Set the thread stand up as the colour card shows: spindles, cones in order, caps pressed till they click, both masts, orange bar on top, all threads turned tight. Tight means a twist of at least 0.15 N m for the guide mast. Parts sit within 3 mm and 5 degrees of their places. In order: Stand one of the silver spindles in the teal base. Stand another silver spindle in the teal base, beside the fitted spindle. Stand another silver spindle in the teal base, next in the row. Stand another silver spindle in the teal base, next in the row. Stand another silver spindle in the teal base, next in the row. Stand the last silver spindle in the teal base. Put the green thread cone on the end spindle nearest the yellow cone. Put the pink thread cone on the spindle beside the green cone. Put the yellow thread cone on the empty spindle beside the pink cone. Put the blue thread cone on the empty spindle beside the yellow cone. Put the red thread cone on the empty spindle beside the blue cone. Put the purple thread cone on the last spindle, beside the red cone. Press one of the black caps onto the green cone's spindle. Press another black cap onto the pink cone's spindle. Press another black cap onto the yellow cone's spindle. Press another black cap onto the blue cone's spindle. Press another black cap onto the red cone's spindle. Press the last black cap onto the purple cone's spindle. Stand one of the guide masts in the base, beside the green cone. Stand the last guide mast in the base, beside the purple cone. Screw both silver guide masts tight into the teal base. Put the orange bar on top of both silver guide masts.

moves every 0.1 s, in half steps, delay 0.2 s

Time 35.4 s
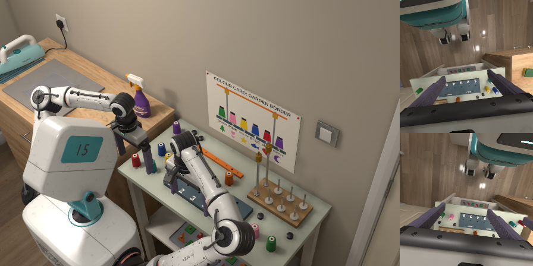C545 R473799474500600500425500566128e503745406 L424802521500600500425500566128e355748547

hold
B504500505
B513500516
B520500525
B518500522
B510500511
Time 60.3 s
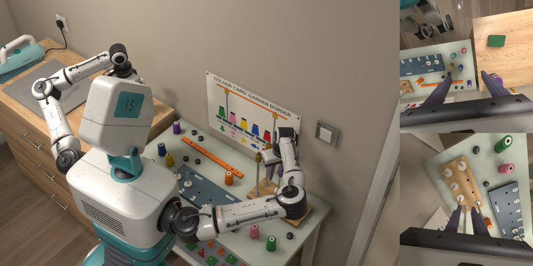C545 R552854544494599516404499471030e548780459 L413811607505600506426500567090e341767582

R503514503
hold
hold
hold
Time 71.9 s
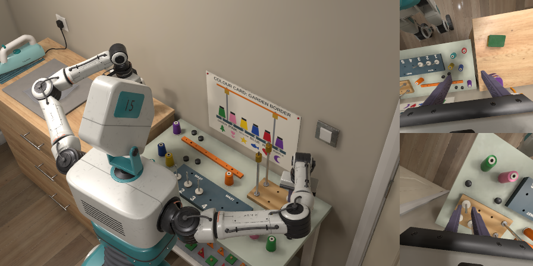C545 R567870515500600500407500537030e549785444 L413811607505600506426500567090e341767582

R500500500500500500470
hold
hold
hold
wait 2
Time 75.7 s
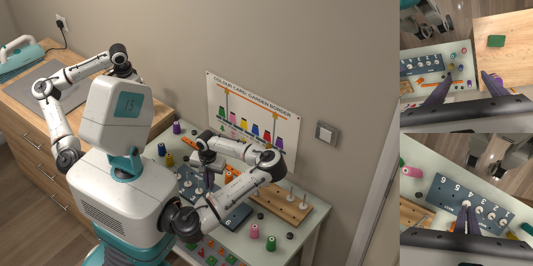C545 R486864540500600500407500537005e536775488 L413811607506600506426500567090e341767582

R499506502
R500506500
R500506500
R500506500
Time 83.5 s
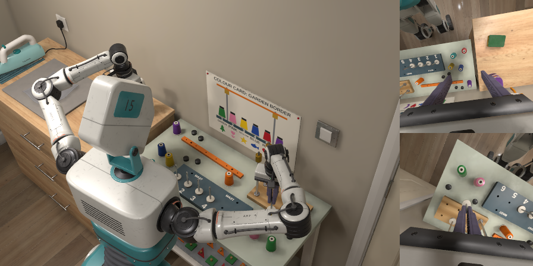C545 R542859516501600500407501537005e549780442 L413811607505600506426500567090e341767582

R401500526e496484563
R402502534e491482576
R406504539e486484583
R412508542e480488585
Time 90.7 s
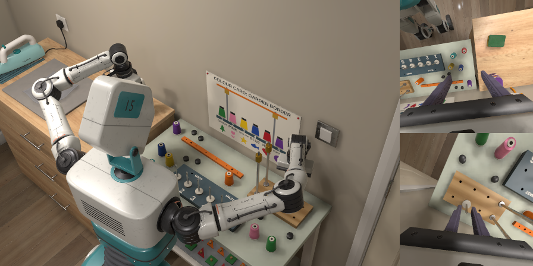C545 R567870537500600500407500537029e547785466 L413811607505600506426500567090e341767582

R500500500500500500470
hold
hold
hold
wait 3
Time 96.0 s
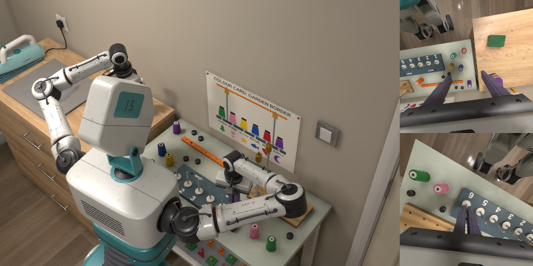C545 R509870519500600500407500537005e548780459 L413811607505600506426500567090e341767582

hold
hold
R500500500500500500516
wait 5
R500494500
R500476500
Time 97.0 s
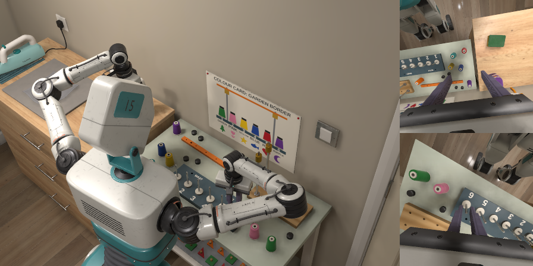C545 R509870519500600500407500537021e548780459 L413811607505600506426500567090e341767582

R501460498
R504450495
R518454483503500499536
R539476462505500498500
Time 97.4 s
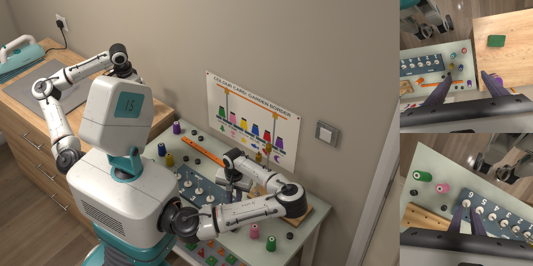C545 R509865519500600500407500537021e548779457 L413811607505600506426500567090e341767582

R556498441505500498500
R567514432506500496500
R570520429506500496500
R571522427506500496500
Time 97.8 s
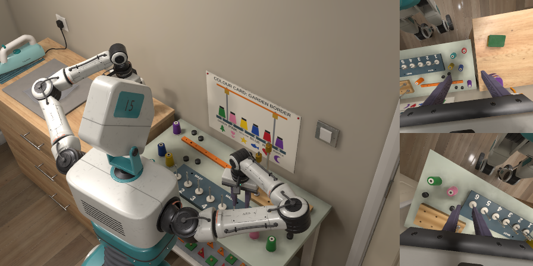C545 R517859511501600504407500537047e548780442 L413811607506600506426500567090e341767582

R571524427508500497500
R567528430508500497500
R556528441506500496500
R537528461
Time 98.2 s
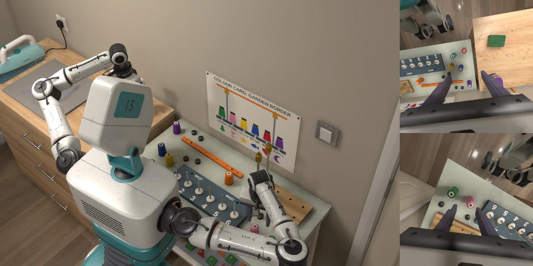C545 R533864495503599510407499537057e542791414 L413811607506600506426500567090e341767582

R521524480
R509512493
R503504499501500498500
R500500500
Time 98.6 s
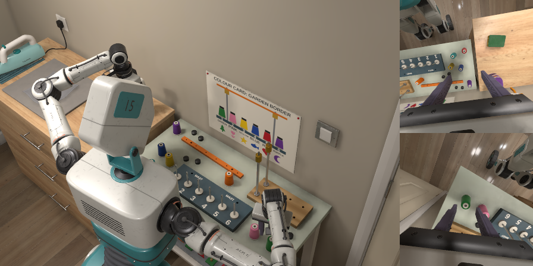C545 R541870486505599513407500537057e535796402 L413811607506600506426500567090e341767582

hold
hold
R498514499
R499530497
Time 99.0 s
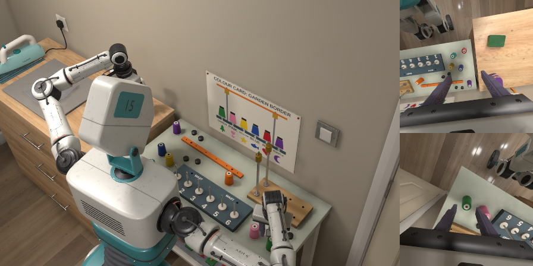C545 R542870485506599513407500537057e534796402 L413811607506600506426500567090e341767582

R499544497
R499550497
R500542500
R500528500
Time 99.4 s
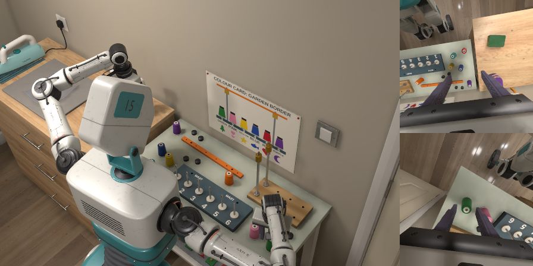C545 R542876485506599513407500537057e535796403 L413811607506600506426500567090e341767582

R500514500
hold
hold
R500500500499502502460
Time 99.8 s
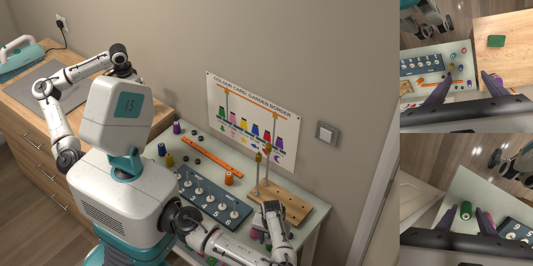C545 R542883485506599513407500537057e536795404 L413811607505600506426500567090e341767582

R500500500499502502460
R500498500500500500460
R500498500500498500460
R500500500500500500490
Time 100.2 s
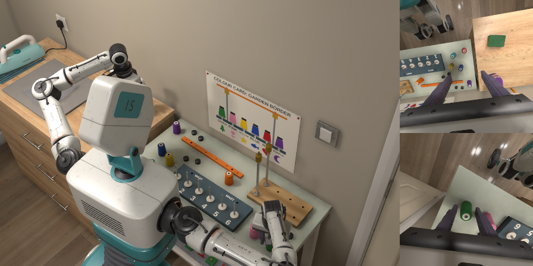C545 R542883485505599513407500537043e536795404 L413811607505600506426500567090e341767582

R500500500500500500490
R498498499500500500490
R500482500
R500460500
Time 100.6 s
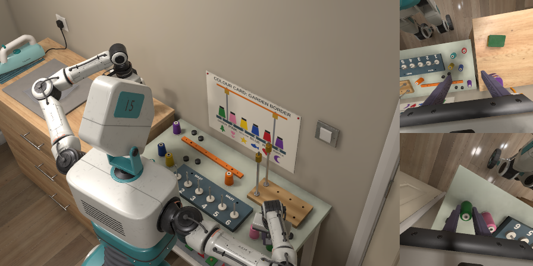C545 R542883485505599513407500537035e536795404 L413811607505600506426500567090e341767582

R499434502
R493414508
R476412522500498500500
R461420538
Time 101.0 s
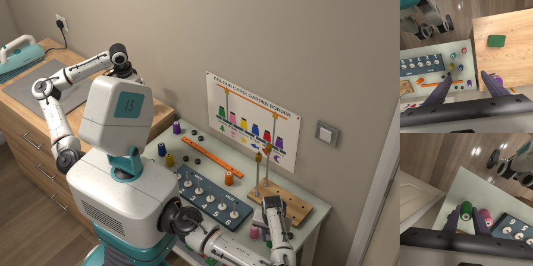C545 R542874485505599513407500537035e534796402 L413811607505600506426500567090e341767582

R444438553498496499500
R432458565
R426474571499496502500e542454597
R423484572501494503500e533448604
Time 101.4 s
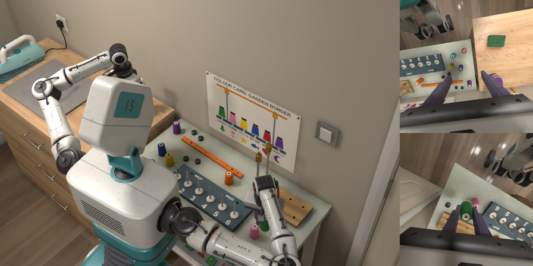C545 R533857493506599513407501536035e539792410 L413811607505600506426500567090e341767582

R425488573e524452611
R423492572502496501500e515458616
R423494572502496501500e504460618
R423492572501496503500e494468616
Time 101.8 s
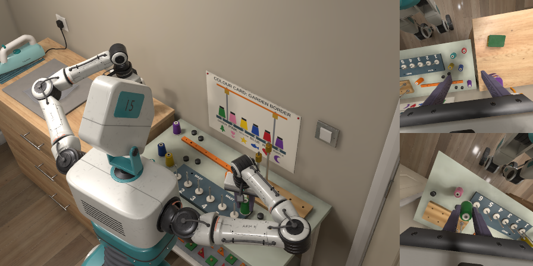C545 R517852509505599512406501533035e548781434 L413811607505600506426500567090e341767582

R423490572501494503500e481470615
R423492572502494501500
R425492573502496501500
R423492572502496501500
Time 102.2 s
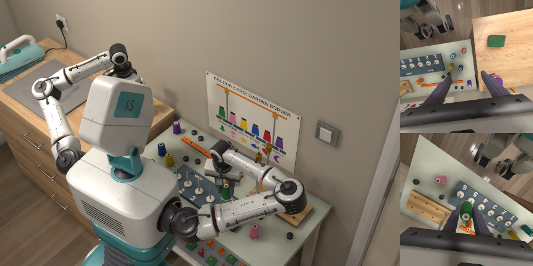C545 R500851525504599512404501530035e546773461 L413811607505600506426500567090e341767582

R423492572502496501500
R423492572502496501500e444488590
R423492572502494501500e438488583
R425490573502494501500e434494577
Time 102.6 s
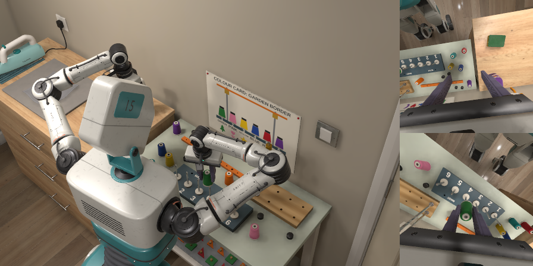C545 R483849541504599513404501527035e537770485 L413811607505600506426500567090e341767582

R425492573502496501500e432502572
R426496571502496501500e428506566
R429510568502496501500e428512559
R436522560502496501500
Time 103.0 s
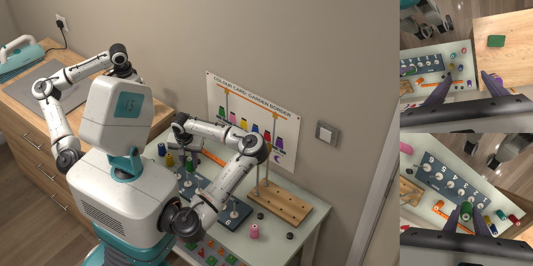C545 R466847557504599513403501523035e522769503 L413811607505600506426500567090e341767582

R460532540
R484534519502498501500
R497520507
R501506503
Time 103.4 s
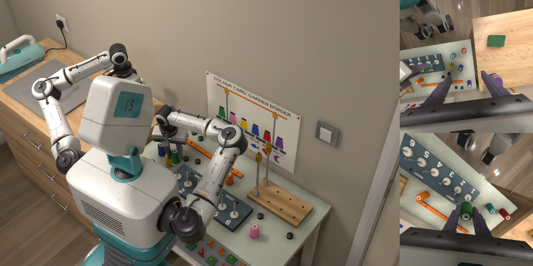C545 R452851570504599513402501521035e508773515 L413811607505600506426500567090e341767582

hold
hold
R501500498
hold
hold
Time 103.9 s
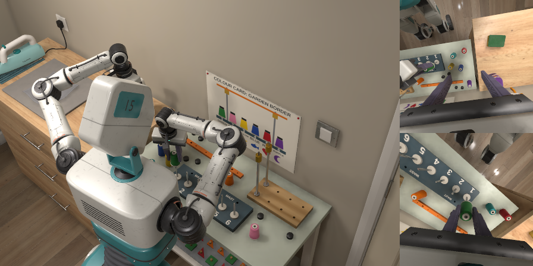C545 R452854571503599513402500520035e507774515 L413811607505600506426500567090e341767582

hold
R501508498
R500516494
R500522496
R501528498
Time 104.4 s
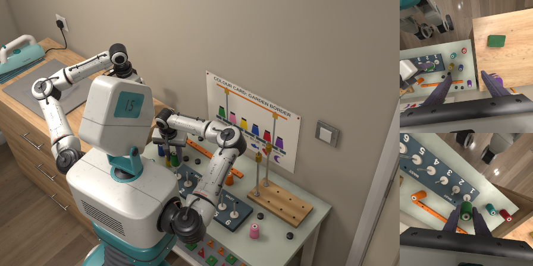C545 R452855570503599513402500520035e507775515 L413811607506600506426500567090e341767582

R500544500
R498558499e492524510
R500560500
R500556500
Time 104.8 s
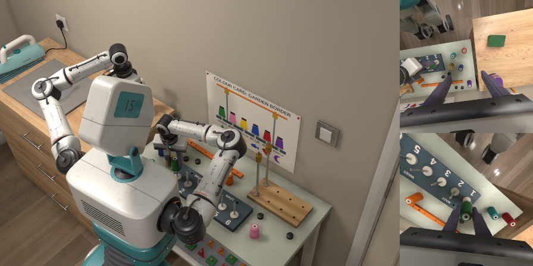C545 R452864570503599513402500520035e507778516 L413811607505600506426500567090e341767582

R500542500
R500526500
R500512500
R500504500
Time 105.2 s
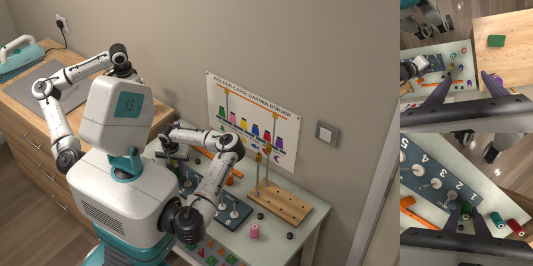C545 R452874570503599513402500520035e506784518 L413811607505600506426500567090e341767582

hold
hold
R500502500500500500514
hold
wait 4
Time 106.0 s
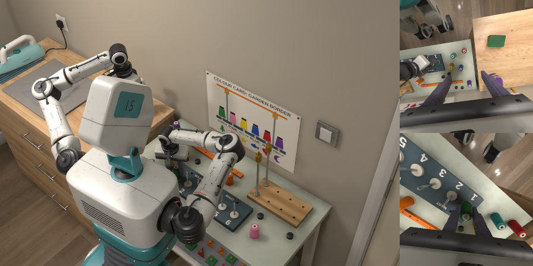C545 R451875570503599513402500520035e506785518 L413811607505600506426500567090e341767582

R500488500
R500470500
R500450500
R500432500e504458491
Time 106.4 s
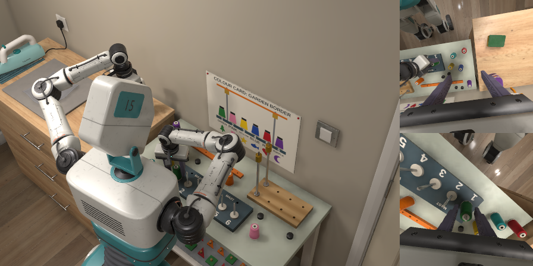C545 R451875570503599513402500520049e506785518 L413811607505600506426500567090e341767582

R507430494
R520444482
R540464465497500501509
R559480446496500500500
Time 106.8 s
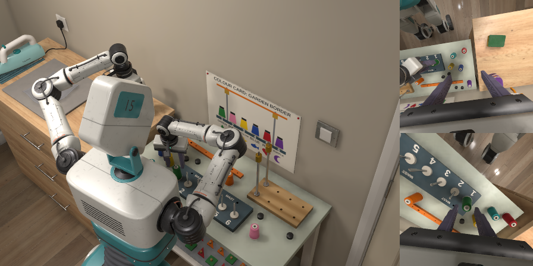C545 R452861569503599514402500520049e508777516 L413811607506600506426500567090e341767582

R571492436496500500500
R575500431496500500500e571490436
R576502430496500500500e567492432
R576502430494500500500e564498427
